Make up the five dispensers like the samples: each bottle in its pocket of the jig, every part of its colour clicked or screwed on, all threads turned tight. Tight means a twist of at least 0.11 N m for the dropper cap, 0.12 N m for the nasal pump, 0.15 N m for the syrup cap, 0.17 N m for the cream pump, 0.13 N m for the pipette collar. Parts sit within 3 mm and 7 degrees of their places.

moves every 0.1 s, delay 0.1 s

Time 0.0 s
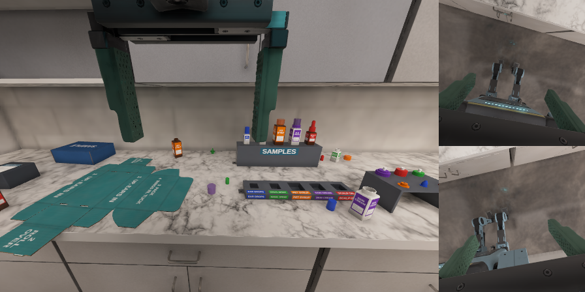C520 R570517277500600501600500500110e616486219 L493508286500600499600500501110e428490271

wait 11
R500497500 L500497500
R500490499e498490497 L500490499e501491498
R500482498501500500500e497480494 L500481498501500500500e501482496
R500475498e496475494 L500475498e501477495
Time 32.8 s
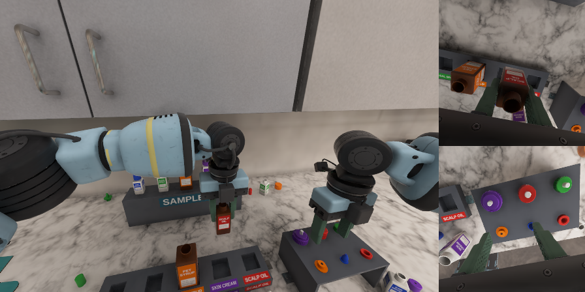C520 R568578315499600500598501518065e625536269 L503578327499600500598501520038e431523295

R549508502 L542529494
R541510501 L536526494
R530512501 L528520496
R517510501 L517512498
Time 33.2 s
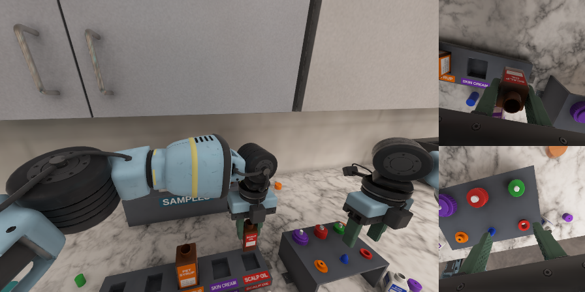C520 R588581315499600500598501518065e634541258 L520589324500600500598500520038e447530297

L507505499
R501500500
hold
R500500500
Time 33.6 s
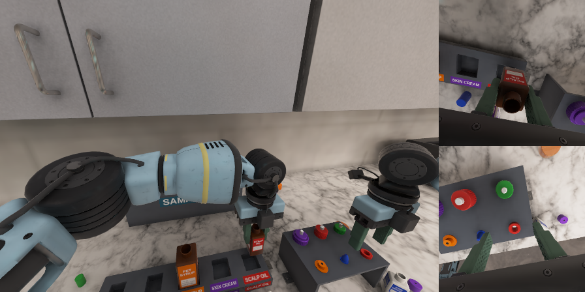C520 R591583315500600500598500518065e636543255 L523592324500600500598500520038e451532296

L498505498
L495513493
L493518491e493501502
L494517494e495503502
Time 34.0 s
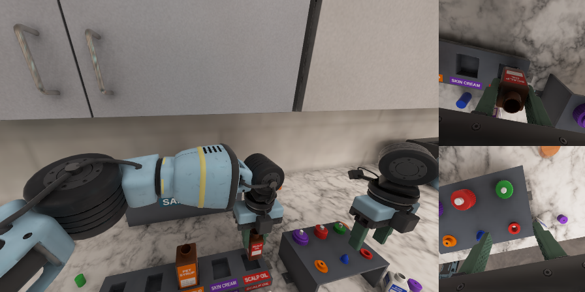C520 R591583315500600500598500518065e636543255 L522595322500600500598500520038e450533297

Re500496500 L497514497
L499514499
L500513500
L500513500
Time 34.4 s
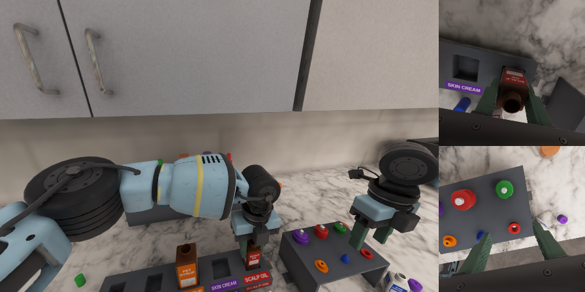C520 R591583315500600500598500518065e636541255 L520601321500600500598500520038e448534298

L500510500
hold
L500502500
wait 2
L500502500500500500526
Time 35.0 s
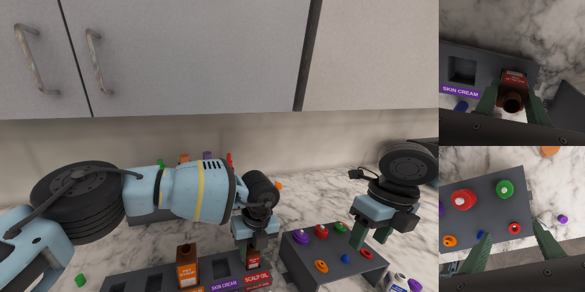C520 R591583315500600500598500518065e636541255 L520604321500600500598500520038e448536298

hold
hold
hold
hold
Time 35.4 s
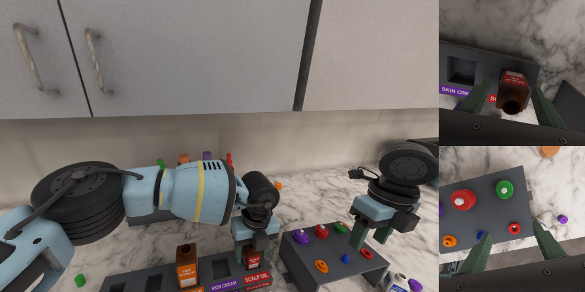C520 R591583315500600500598500518065e636541255 L520605320500600500598500520064e448537298

hold
L500493500
L500480500
L498468499
L493463497500499500500
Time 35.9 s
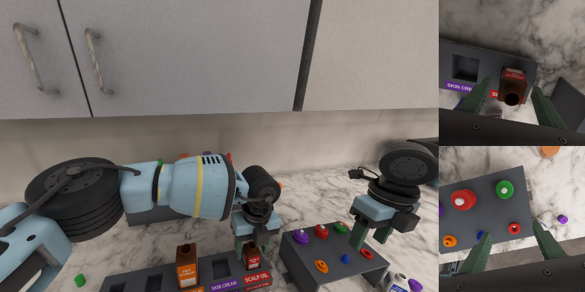C520 R591583315500600500598500518065e636541255 L520599320500600500598500520064e448535298

L483465495500498500500
L471470492500496500500
L460474488500494500500e459480495
L453477486500493500500e453480492
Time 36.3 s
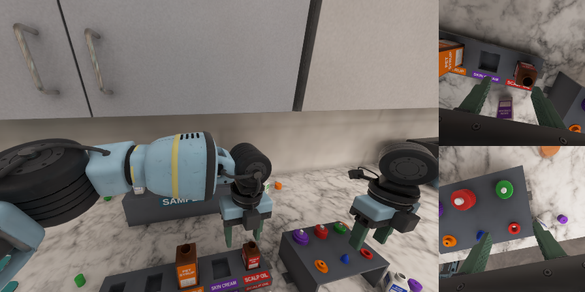C520 R591583315500600500598500518065e636541255 L509583317500600501597500526064e435524296

L450482485499493500500e449484489
L448488485499493500500
L446495484499493501500
L446500484500493501500
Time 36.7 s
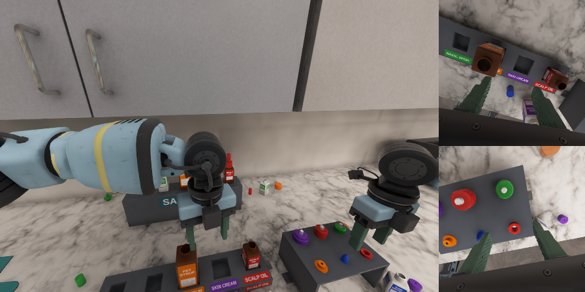C520 R591583315500600500598500518065e636541255 L490578311500600500594499535064e418520292

L446504484500493501500
L447507485500493500500e450505476
L455509487499493500500e458505477
L467511490499495500500
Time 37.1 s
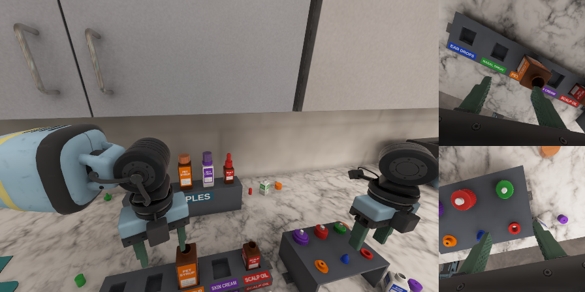C520 R591583315500600500598500518065e636541255 L467580304500600501590499544064e396521283

L481510494
L492506498500499501500
hold
hold
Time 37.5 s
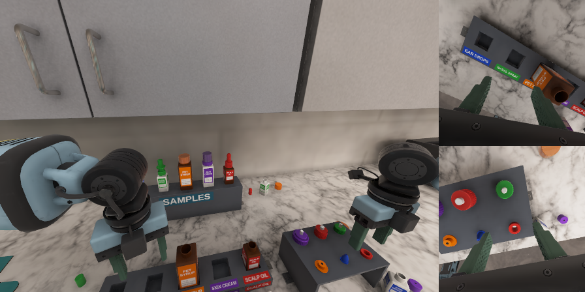C520 R591583315500600500598500518065e636541255 L460583302500600500588500548064e387524278

hold
R501508498500499500475
R503517496
R504519497
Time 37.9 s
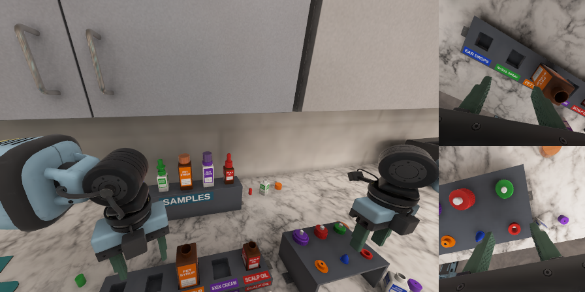C520 R591586315500600500598500519049e636542255 L460583302500600500588500548064e387524278

R502515499
R500509499
hold
hold
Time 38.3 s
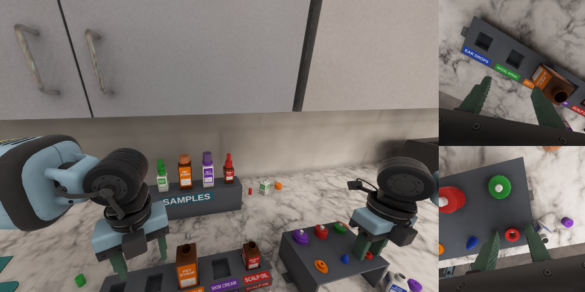C520 R592591314500600500598500519040e637544253 L460583302500600500588500548064e387524278

hold
R500500500500500500460
hold
hold
hold
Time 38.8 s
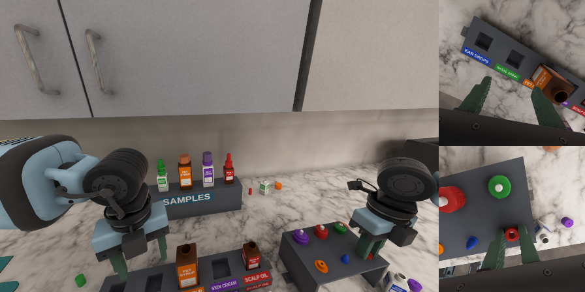C520 R592591314500600500598500519021e637544253 L460583302500600500588500548064e387524278

hold
hold
R500493501
R498482501
R491474501
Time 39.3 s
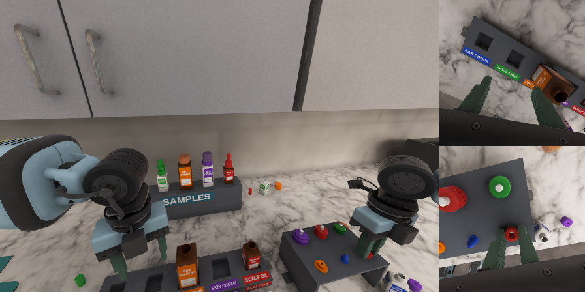C520 R592589314500600500598500519020e637544253 L460583302500600500588500548064e387524278

R481472501
R469474502
R457478504e481485528
R450483505e476483531 Le501499500
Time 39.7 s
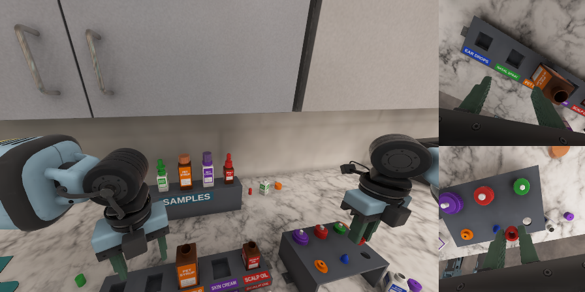C520 R581578315500600500598500519020e633540259 L460583302500600500588500548064e387524279

R447488505e471485533
R446494504e470490532
R445497504e467490531
R446503504e465491529
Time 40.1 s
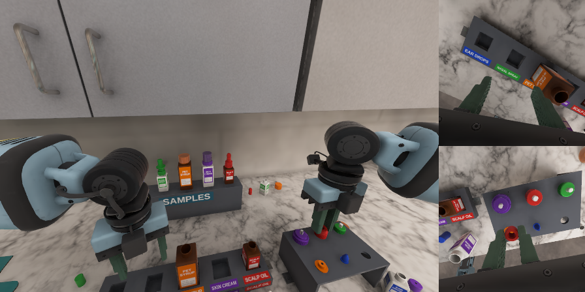C520 R558573317500600500598500519020e622534273 L460583302500600500588500548064e387524278

R447509504
R448513504
R449515505
R456516504
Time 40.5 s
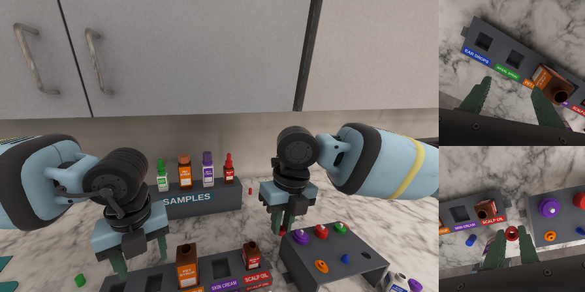C520 R535577319500600499598500519020e606531285 L460583302500600500588500548064e387524278

R467516503
R481512501
hold
R499501500
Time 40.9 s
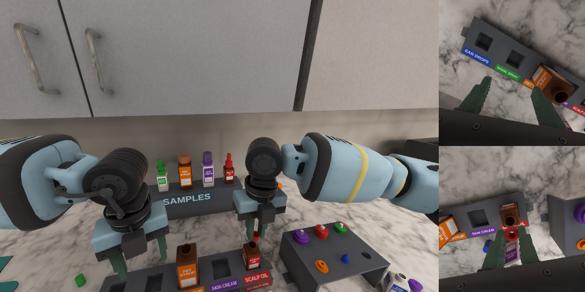C520 R523582321500600500598500519020e594534292 L460583302500600500588500548064e387524278

hold
hold
R499508502e500500500
R498515503
R498516503
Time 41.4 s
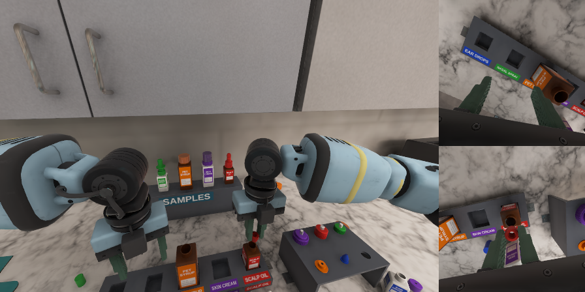C520 R523585321500600500598500519020e593535292 L460583302500600500588500548064e387524278

R499513502
R500511501
R500509500
R500505500
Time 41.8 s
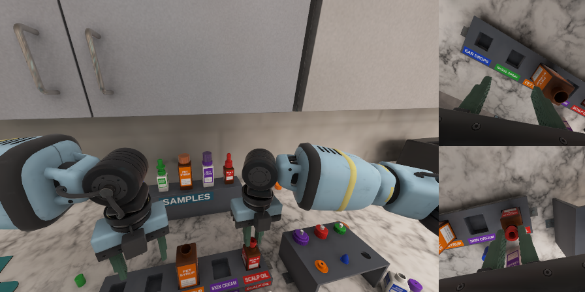C520 R522590322500600500598500519020e593537293 L460583302500600500588500548064e387524278

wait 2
R500504500
R500507500
R500510500
R500513500
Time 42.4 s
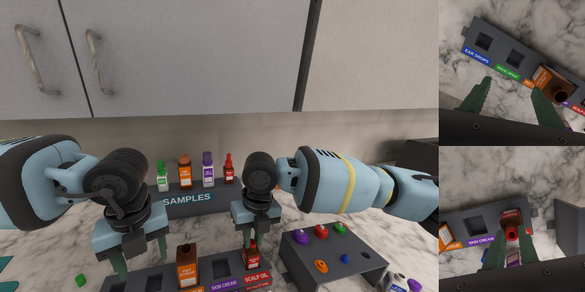C520 R522591322500600500598500519020e593538293 L460583302500600500588500548064e387524279

R500515500
R500515500
R500515500
hold
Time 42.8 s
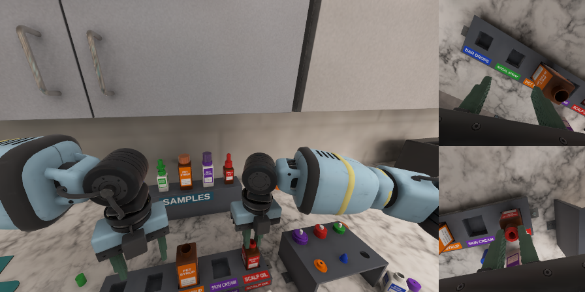C520 R522592322500600501598500519020e593538294 L460583302500600500588500548064e387524279

R500510500
R500505500
R500501500
R500496500
R500494500
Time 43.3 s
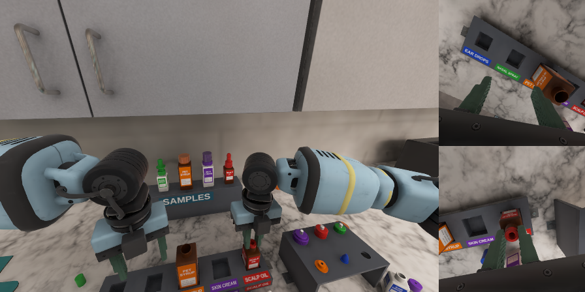C520 R522592322500600500598500519020e593538293 L460583302500600500588500548064e387524278

R500495500
R500498500
R500499500
hold
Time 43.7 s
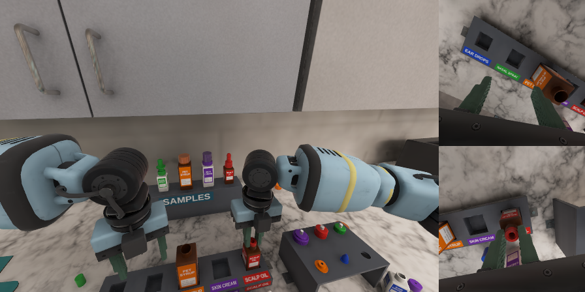C520 R522590322500600500598500519020e593537293 L460583302500600500588500548064e387524278

hold
R500504500
R500507500
R500506500
hold
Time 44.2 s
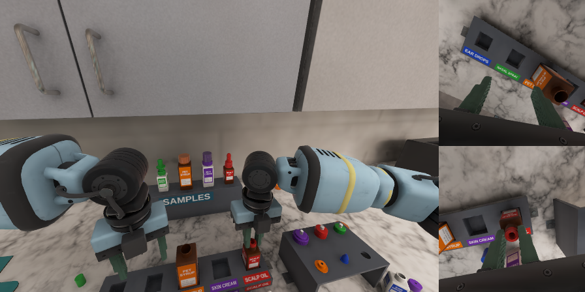C520 R522592322500600500598500519020e593538293 L460583302500600500588500548064e387524278

hold
R500500500500500500527
hold
hold
